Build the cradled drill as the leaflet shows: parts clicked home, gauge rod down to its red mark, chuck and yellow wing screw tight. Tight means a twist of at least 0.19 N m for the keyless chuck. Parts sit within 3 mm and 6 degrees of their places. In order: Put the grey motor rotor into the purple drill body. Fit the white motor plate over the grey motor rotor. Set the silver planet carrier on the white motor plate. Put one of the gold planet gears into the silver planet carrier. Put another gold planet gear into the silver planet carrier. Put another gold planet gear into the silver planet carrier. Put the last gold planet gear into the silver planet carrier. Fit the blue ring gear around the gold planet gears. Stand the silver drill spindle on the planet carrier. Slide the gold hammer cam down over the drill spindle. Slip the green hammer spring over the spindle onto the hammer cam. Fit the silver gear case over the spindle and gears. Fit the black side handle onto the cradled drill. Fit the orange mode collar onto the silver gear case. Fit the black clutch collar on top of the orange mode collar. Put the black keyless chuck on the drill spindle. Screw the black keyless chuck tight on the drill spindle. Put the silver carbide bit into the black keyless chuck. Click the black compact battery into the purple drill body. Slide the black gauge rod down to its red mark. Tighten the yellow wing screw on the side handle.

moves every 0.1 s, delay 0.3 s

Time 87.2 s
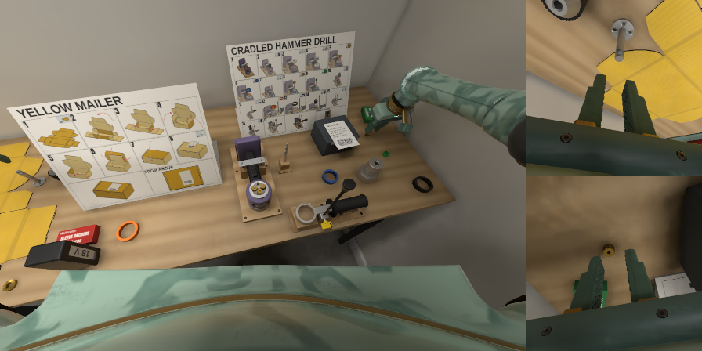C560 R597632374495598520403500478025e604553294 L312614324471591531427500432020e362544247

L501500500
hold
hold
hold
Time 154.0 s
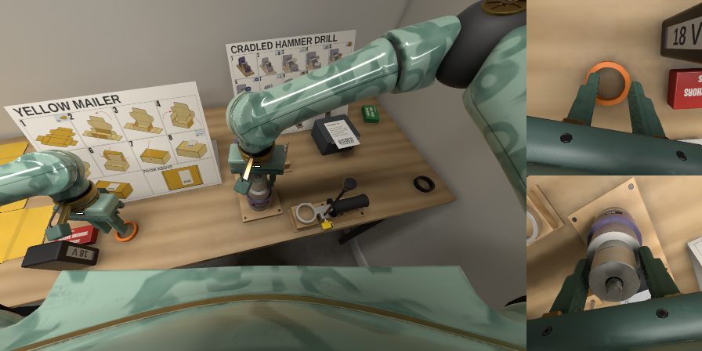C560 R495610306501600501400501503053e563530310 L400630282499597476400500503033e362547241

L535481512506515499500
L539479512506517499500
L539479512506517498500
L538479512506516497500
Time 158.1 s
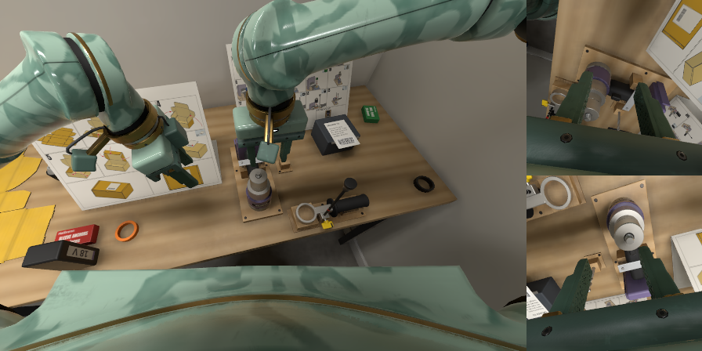C560 R503582306499600503403500475053e577514305 L464585301519598507465500593047e389558287

R530487499501482500500 L535496506501506497500
R530488499501482500500 L533496506501505497500
R531489499501482500500 L526496505501504498500
R532490498500482500500 L518497504501503499500
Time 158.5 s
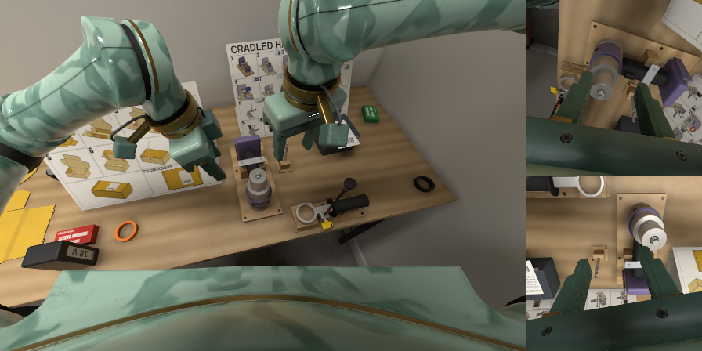C560 R515575306498600503414500450053e591515300 L479583304523597507472500596047e403559297

R532491498500483500500 L509499502
R533492498501483501500
R535493498501482501500
R537494498500482500500
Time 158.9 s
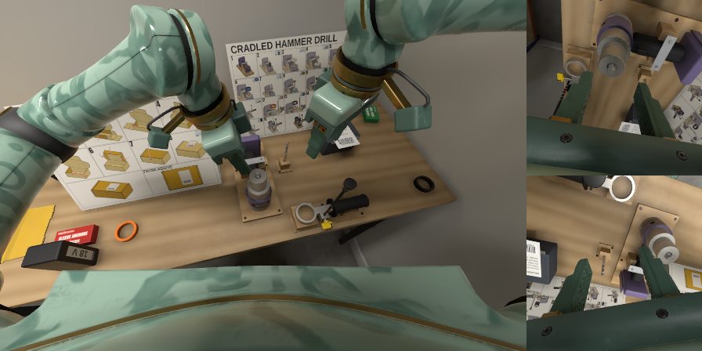C560 R529570306496600504430500428053e606518292 L490582306525597506477500597047e410559300

R539496497500482500500
R540498497501482501500
R542503496500482501500
R541509495500482501500
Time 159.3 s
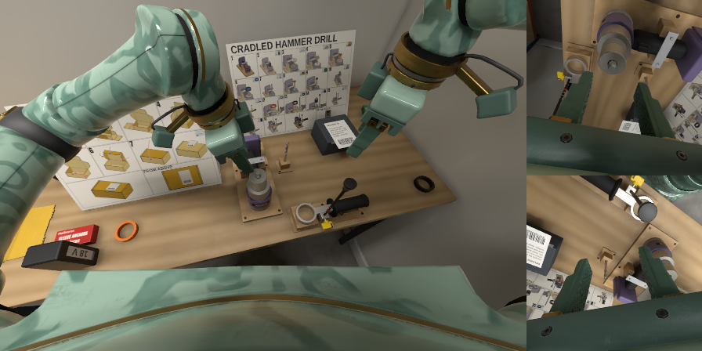C560 R543568306493600504449500414053e616522284 L490582306525596506477500597047e410559300

R532521494500483501500
R519532492500483501500
R502538493500483500500
R488541494501482501500
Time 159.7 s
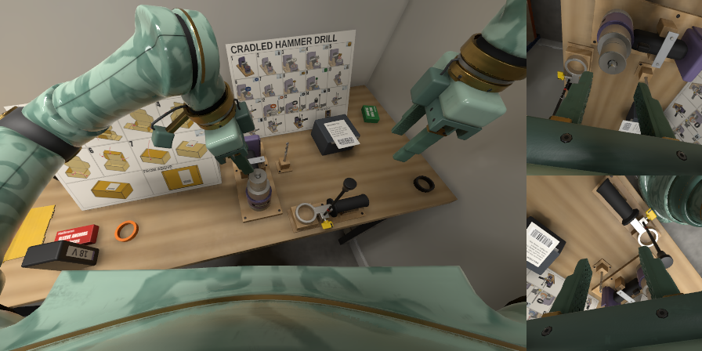C560 R563570304490599502478500403053e630531264 L490582306526596506477500597047e410559300

R481540495500482501500
R479537495500483501500
R480537496500486501500
R481538497500490501500
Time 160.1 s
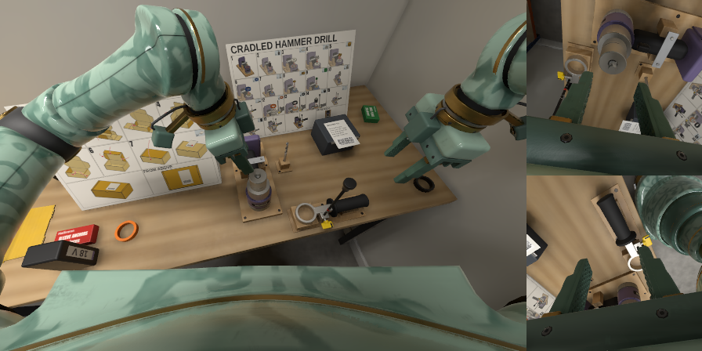C560 R563587301488599499504499400053e631538264 L490582306525596506477500597047e410559300

R484539498501495501500
R488539499
R493530499500500500500
R497519499
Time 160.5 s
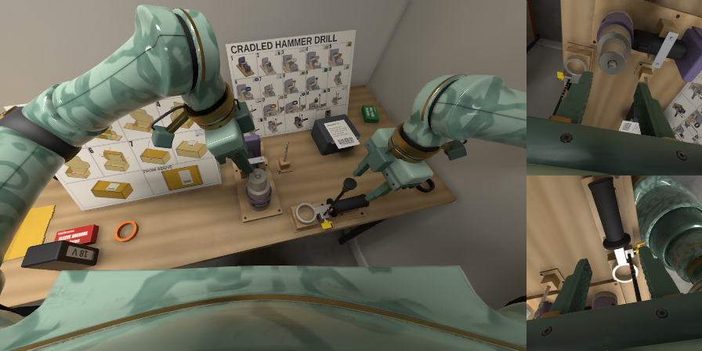C560 R554604300487599496523499403053e626547271 L490582306525597506477500597047e410559300

R500508500
R500502500
hold
hold
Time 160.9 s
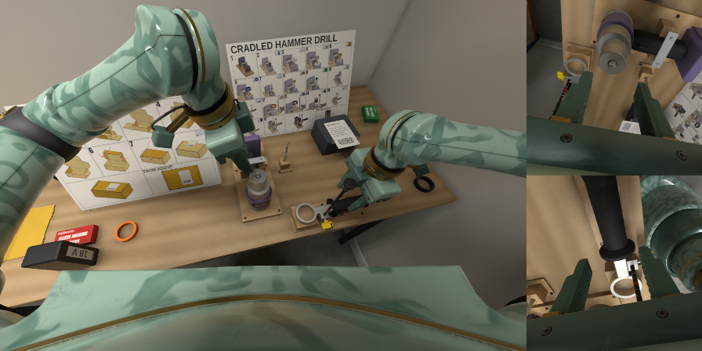C560 R551616299487599496523499403053e625552272 L490582306525597506477500597047e410559300

R500506499
R500514498
R500521498
R500524499
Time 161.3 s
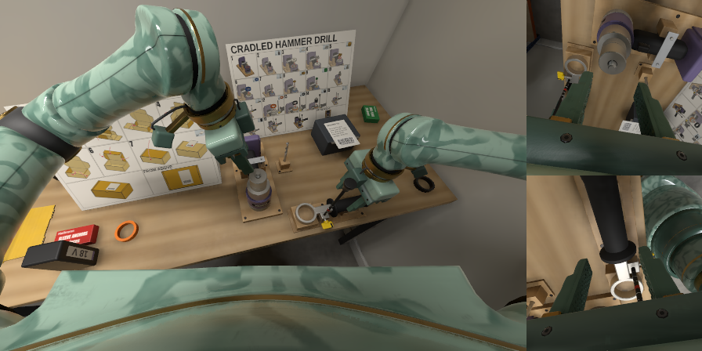C560 R551616299487599496523499403053e625552272 L490582306525596506477500597047e410559300

R500522500
R500518500
R500513499
R500509500
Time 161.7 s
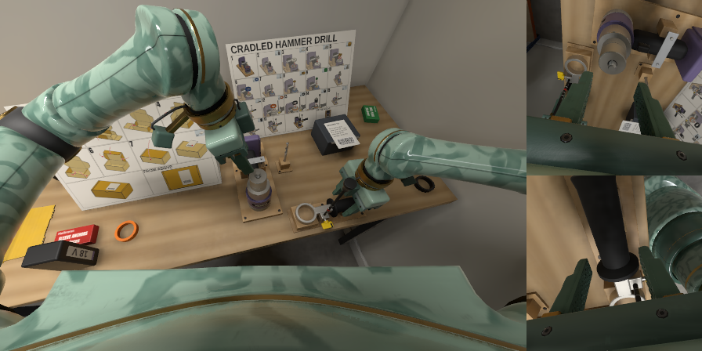C560 R551627299487599496523499403053e624557272 L490582306525597506477500597047e410559300

R500505500
hold
hold
hold
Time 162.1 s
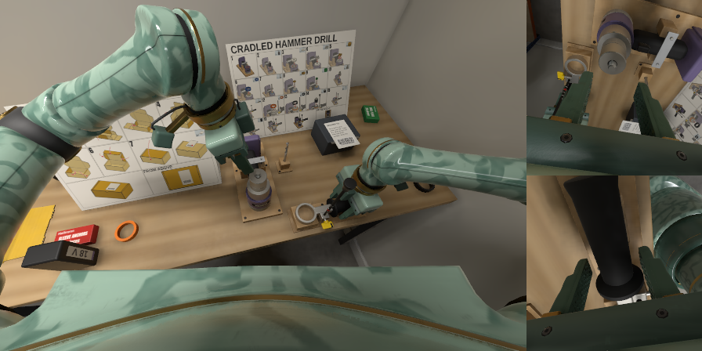C560 R551631299487599496523499403053e623559271 L490582306525596506477500597047e410559300

hold
R501499500500500500460
R501499500500500500460
R500499500501500500460
R499499500501500500490
R499498499500500500490
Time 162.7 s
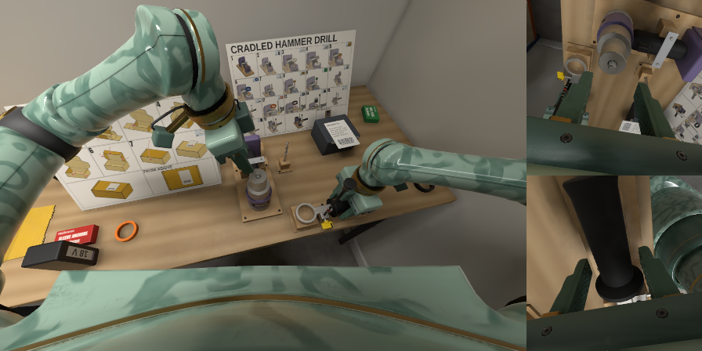C560 R552631299487599496523499403034e623559271 L490582306525596506477500597047e410559300

R500489499500500500490
R500477500
R500464501
R500455503
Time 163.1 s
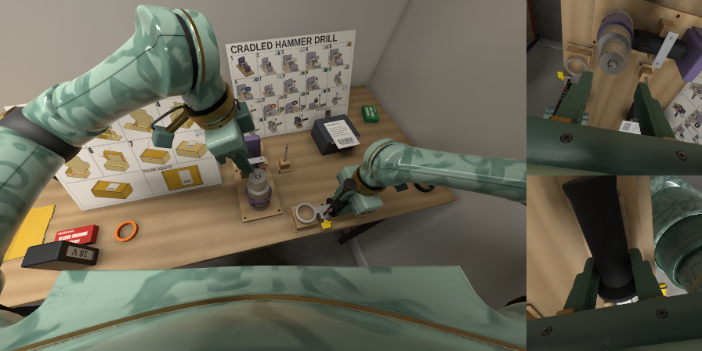C560 R552631299487599496523499403034e623559271 L490582306525597506477500597047e410559300

R498450508
R494451512
R484456516
R474462518
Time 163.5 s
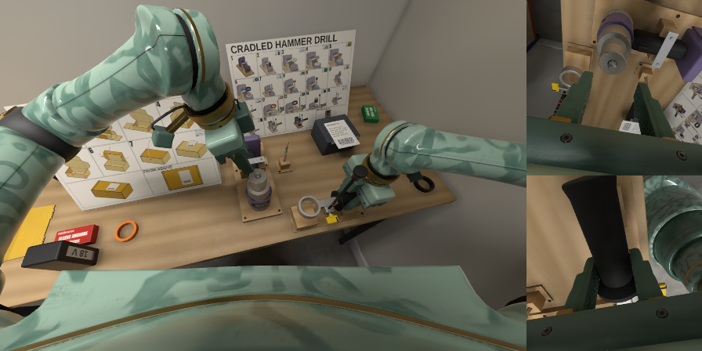C560 R552615300487599497523500403034e625550272 L490582306525597506477500597047e410559300

R464469517
R457477514
R454485511
R455493508
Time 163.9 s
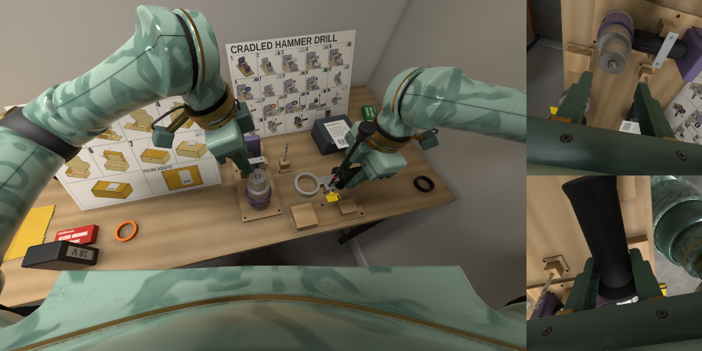C560 R543597307487599497523500403034e617543285 L490582306525597506477500597047e410559300

R463502504
R474509502
R487513500
R497513499
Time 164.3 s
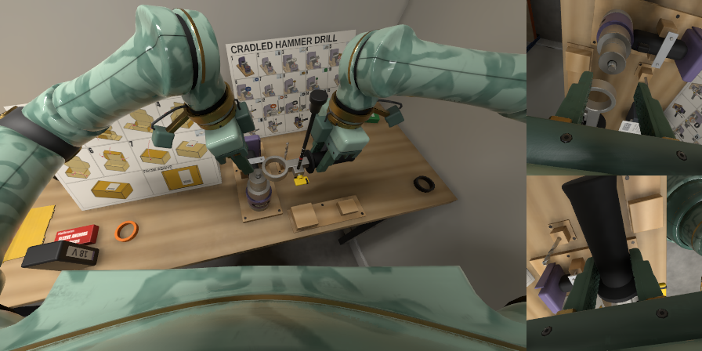C560 R524592311488599496523499403034e601541298 L490582306525597506477500597047e410559300

R500508499
hold
hold
hold
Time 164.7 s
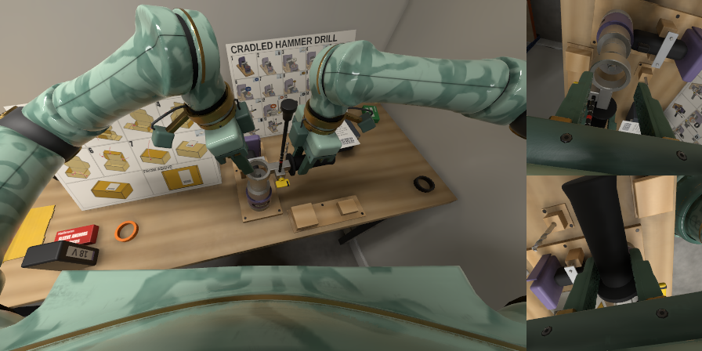C560 R519597312487599497523500403034e598545300 L490582306525597506477500597047e410559300

R501500500
R501502500
R500503500500501501500
R500503500
R500503500
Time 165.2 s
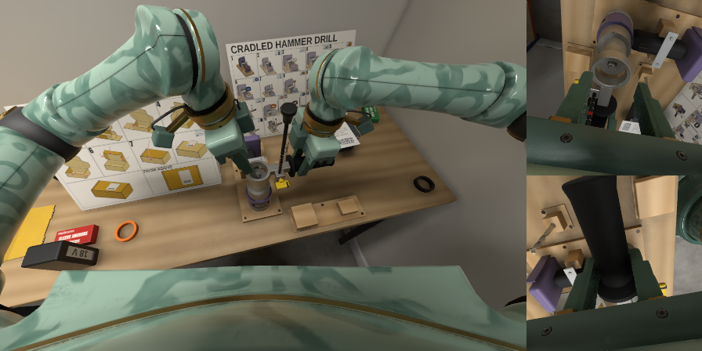C560 R519598312487599497523500403034e598545300 L490582306525596506477500597047e410559300

R500504500
R500504499
R500499500500500500500
R500497500
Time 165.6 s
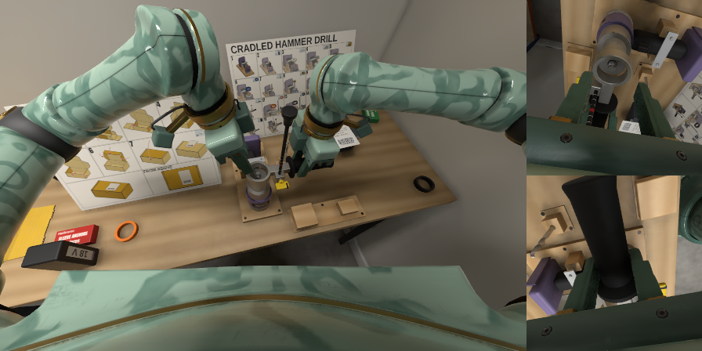C560 R519600312486599497523500403034e599547299 L490582306525597506477500597047e410559300

hold
hold
hold
hold
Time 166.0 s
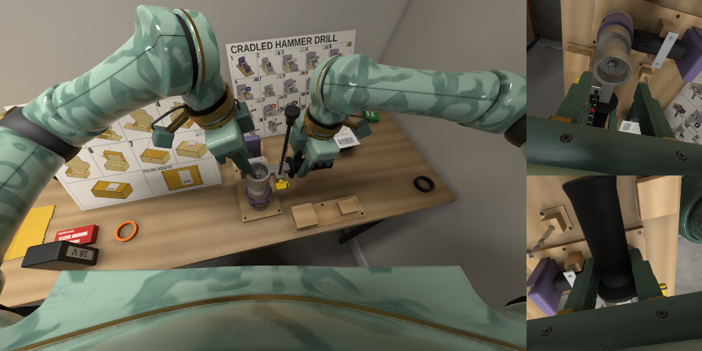C560 R519600312486599496523500403034e599547299 L490582306525596506477500597047e410559300

hold
R500496499500500499500
R500493499
R500493499
R500494499
hold
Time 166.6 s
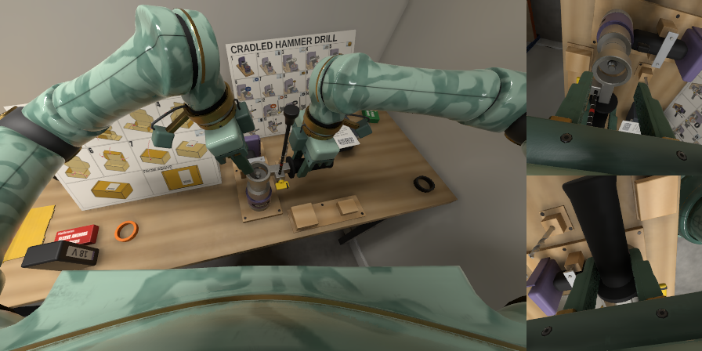C560 R519599312487599497523500403034e598546299 L490582306525597506477500597047e410559300

R500498500
hold
hold
hold
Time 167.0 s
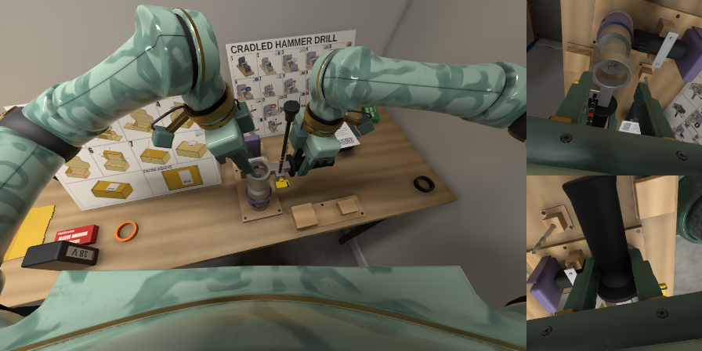C560 R519598312487599497523500403034e598545299 L490582306525596506477500597047e410559300

R501500500501500498500
R502502500502500495500
R501503500502500496500
R500503500
R501504499
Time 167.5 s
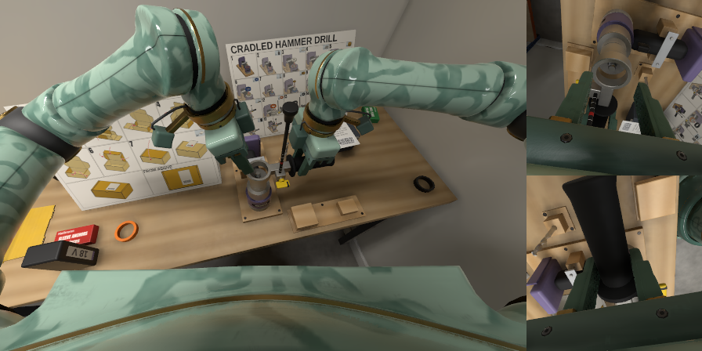C560 R520599312490599498523500403034e597544300 L490582306525597506477500597047e410559300

R500498499
R500496500
hold
hold
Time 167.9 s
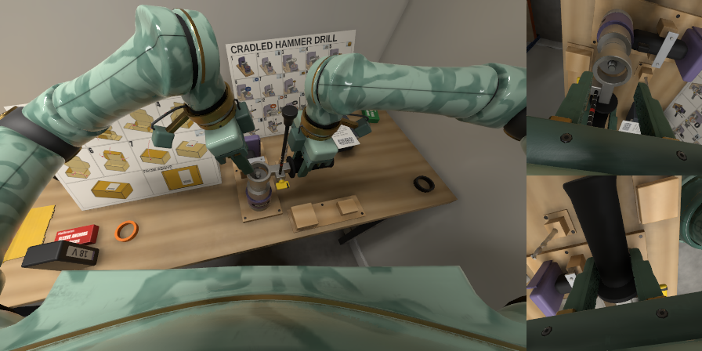C560 R520600312491600499522501403034e597545300 L490582306525597506477500597047e410559300

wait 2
R500496499
R500494499
R501493499
R500494499
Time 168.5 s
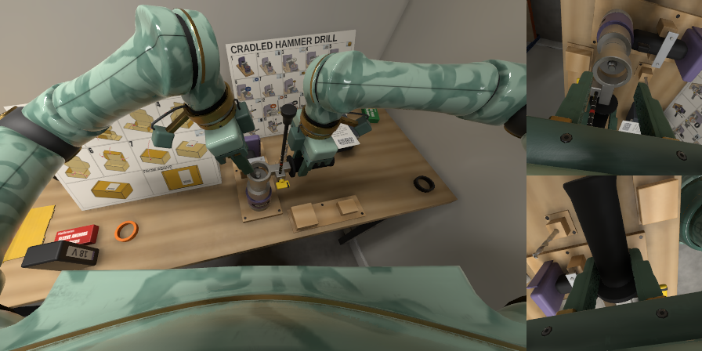C560 R520599312491600499523501403034e596544301 L490582306525596506477500597047e410559300

R500496500
hold
hold
hold
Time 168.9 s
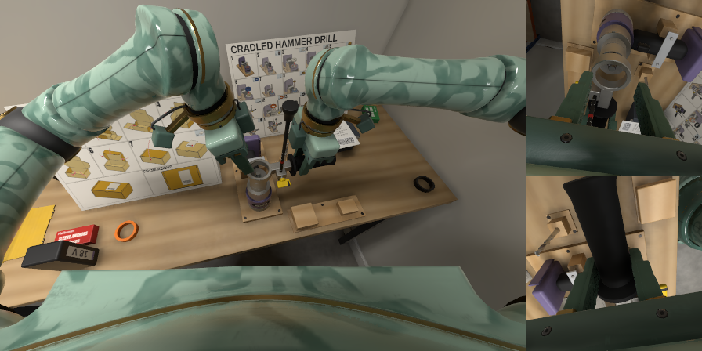C560 R520597312491600499523501403034e596542301 L490582306525596506477500597047e410559300

R500500499500500499500
R500501499500500498500
R500503499500500498500
R500503499500500498500
R500503499
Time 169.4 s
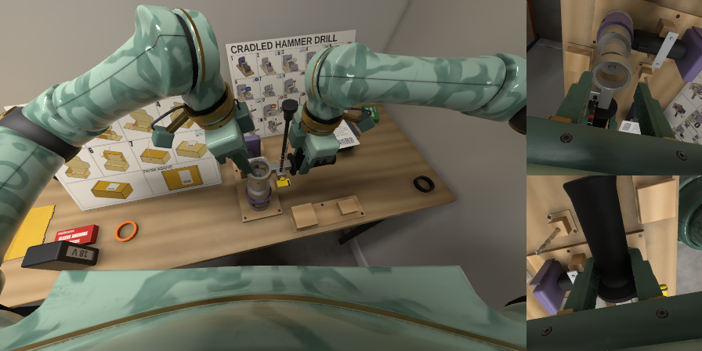C560 R520597312493600499523501403034e596542301 L490582306525597506477500597047e410559300

R500503499
R500498499500500500500
hold
hold
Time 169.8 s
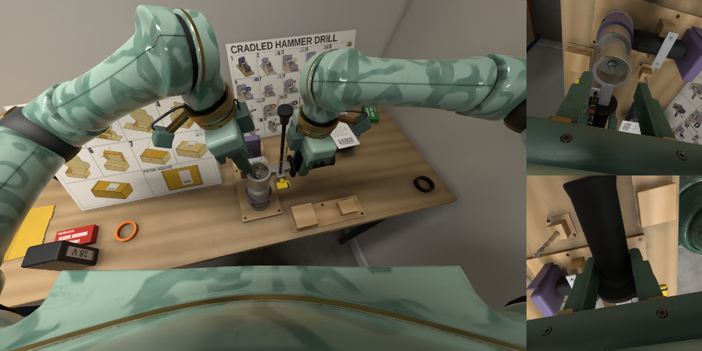C560 R520599312494600499523500403034e595543301 L490582306525596506477500597047e410559300

hold
hold
hold
R500497499
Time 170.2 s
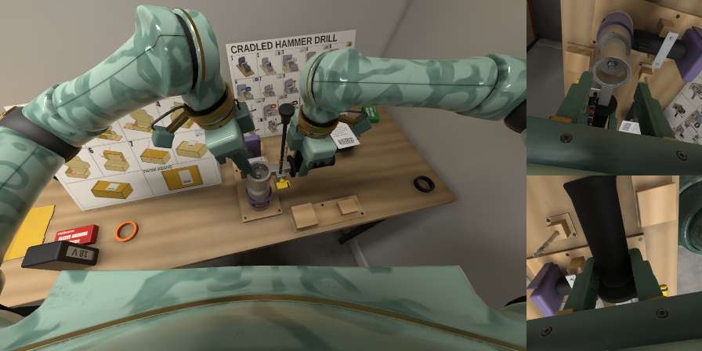C560 R520599312495600499523500403034e595542302 L490582306525596506477500597047e410559300

R500494499
R500493500
R500494500
hold
hold
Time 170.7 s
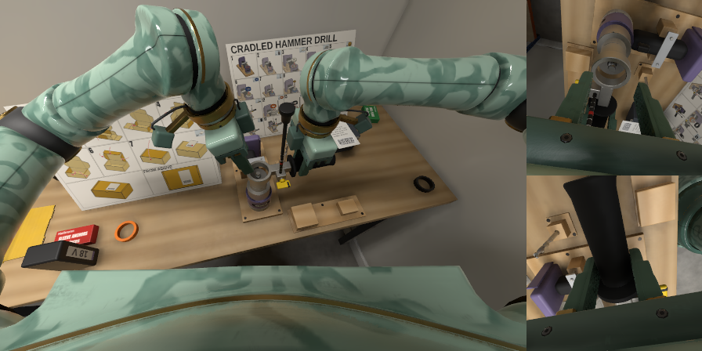C560 R520597312495600499523500403034e595541302 L490582306525596506477500597047e410559300

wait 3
R500500499501500499500
R500503499
R500504500
R500504500
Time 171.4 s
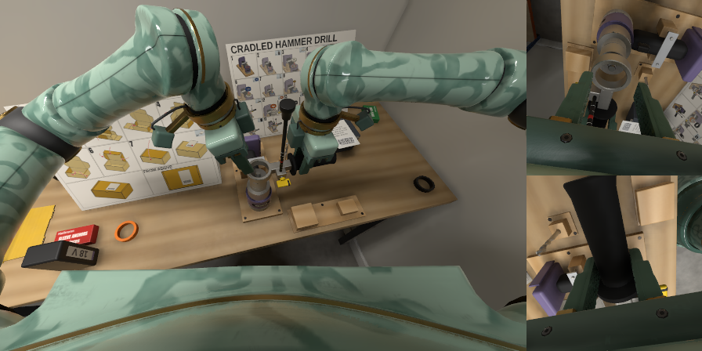C560 R520597312495600499523500403034e595541302 L490582306525597506477500597047e410559300

R500504499501500500500
R500504499
R500504499
R500497499
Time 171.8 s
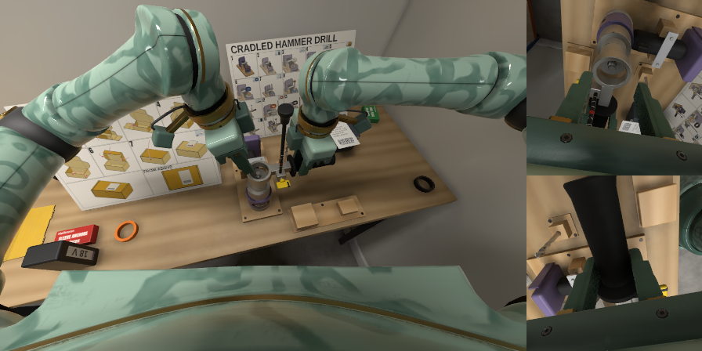C560 R520599312496600500523501403034e595542302 L490582306525597506477500597047e410559300

hold
hold
hold
hold
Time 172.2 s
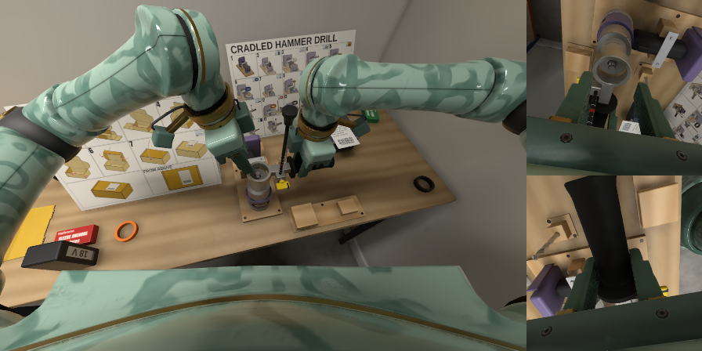C560 R520599312496600501523502403034e594542302 L490582306525597506477500597047e410559300

hold
R500496500
R500494500
R500493499
R500494499
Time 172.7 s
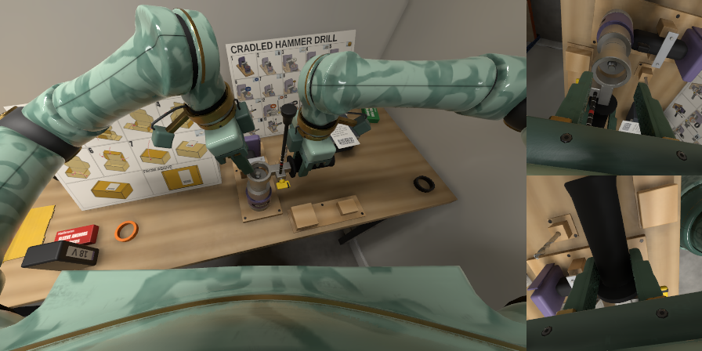C560 R520599312496600501523502403034e594542302 L490582306525597506477500597047e410559300

hold
hold
hold
R499499499
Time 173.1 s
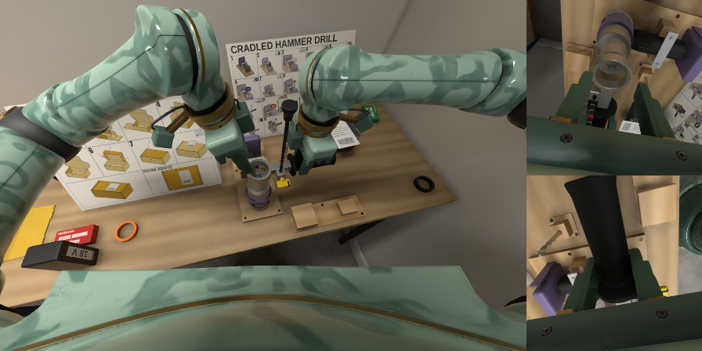C560 R520597312496600501523502403034e595540302 L490582306525596506477500597047e410559300

R499501499
R499503499499500500500
R498504499
R498503499
R499503499500500501500
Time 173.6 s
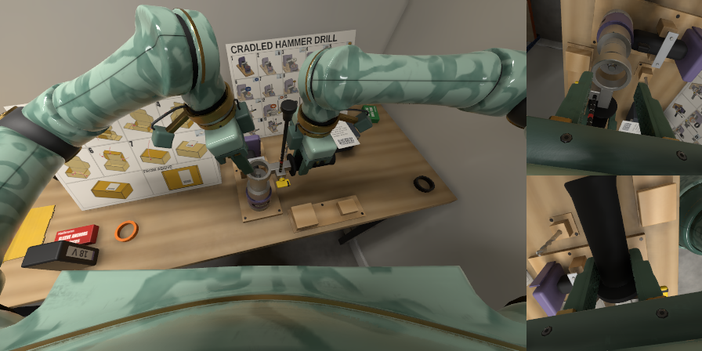C560 R520598312496600500523501403034e594541302 L490582306525596506477500597047e410559300

R500503499
R500503499
R500504500
R500504500
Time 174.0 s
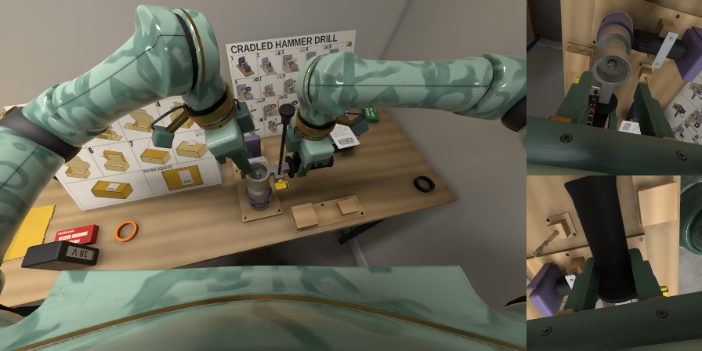C560 R519600312495600500523501403034e594543302 L490582306525596506477500597047e410559300

R500502499
R500500499500500500500
hold
hold
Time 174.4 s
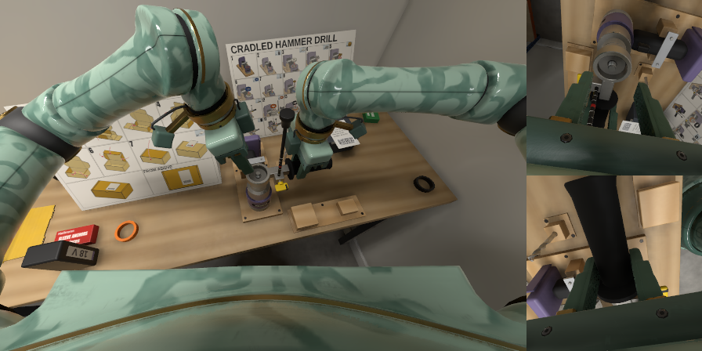C560 R519602312495600500523501403034e594544302 L490582306525596506477500597047e410559300

R500502500 L506507500
R500506500 L513515502
R500508499 L517519503
R500507499 L517521503
R500506499 L512523502
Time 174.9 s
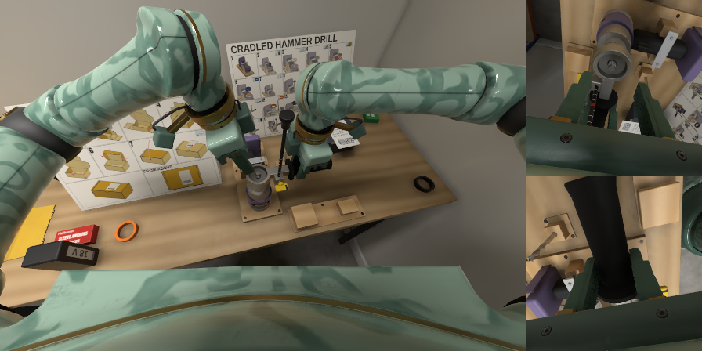C560 R519603312495600500523501403034e594545302 L492584306525597506478500597047e413561300

R500507499 L507524500e508525491
R500508499 L504524500
R500507500 L501522500
R500506500 L500517500
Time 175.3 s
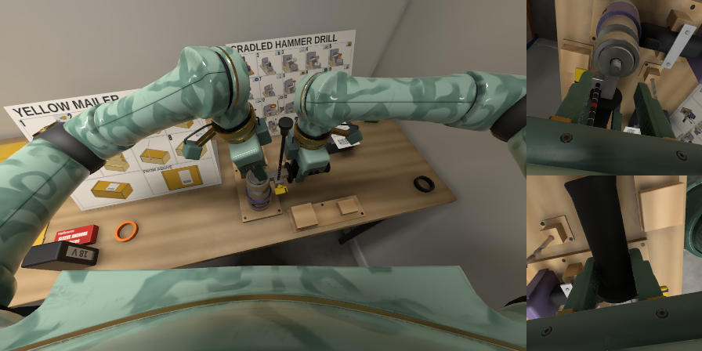C560 R519606312495600500523501403034e594548301 L497594308525597506477500597047e418570298

R500506499 L500513499
R500503499 L500509499
L500508500
L500508500
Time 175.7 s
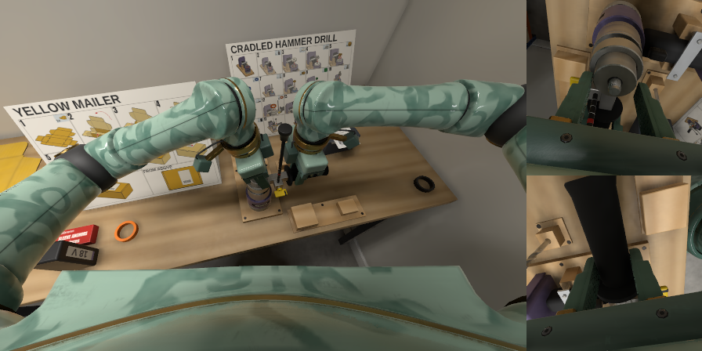C560 R519610312495600500523501403034e594550301 L498603308525597506477500597047e418577294

L500509500
L500510500
hold
hold
